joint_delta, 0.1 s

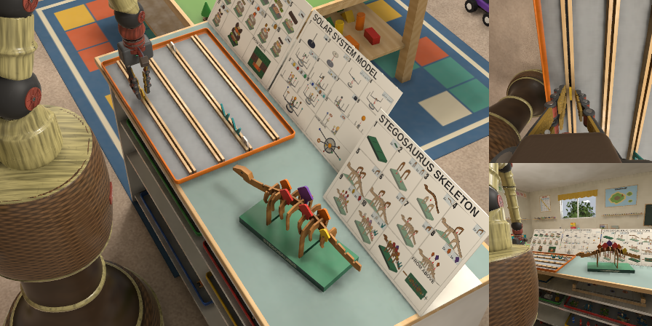R joints -59 20 42 98 -1 20 -53, 277 415 46, 0 0 -100, 92 40 0, 20. Torso joints 249. Camera 462 -1217 1466, 5 67 -74, 100 -9 -1

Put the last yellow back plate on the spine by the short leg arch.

R500500500500501501500480
